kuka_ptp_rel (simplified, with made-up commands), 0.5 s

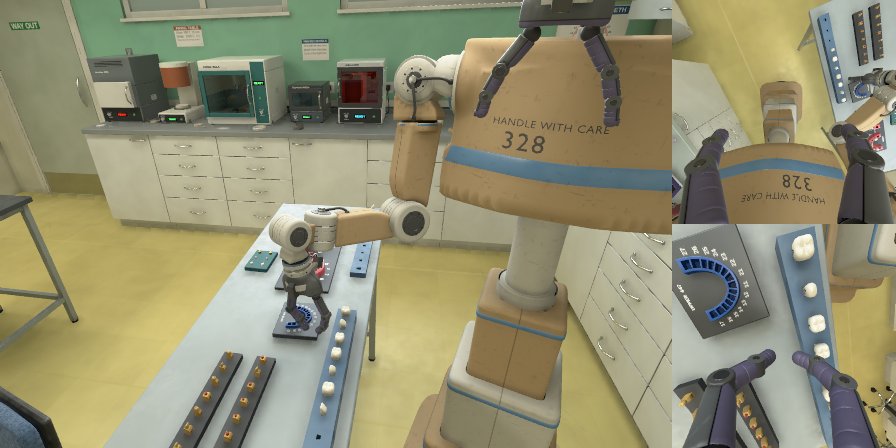R joints 12 -5 41 97 -17 -109 -114, 312 -405 88, -1 14 -99, -1 99 14, 18, tips 0 -18 146, 0 17 146. L joints 164 -18 -125 75 -21 81 -54, 281 -43 575, 0 0 -100, 0 -100 0, 126, tips 0 75 146, 0 -74 147. Torso joints 697. Base. Camera 839 -35 679, -77 -44 -46, -48 88 -3

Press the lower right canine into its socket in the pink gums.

R: PTP_REL {A1 3.87, A2 -1.18, A3 -10.30, A4 -7.19, A5 -3.83, A6 1.01, A7 0.52}
L: PTP_REL {A1 0.05, A2 -0.07, A3 0.09, A4 -0.05, A5 -0.03, A6 0.03, A7 0.08}
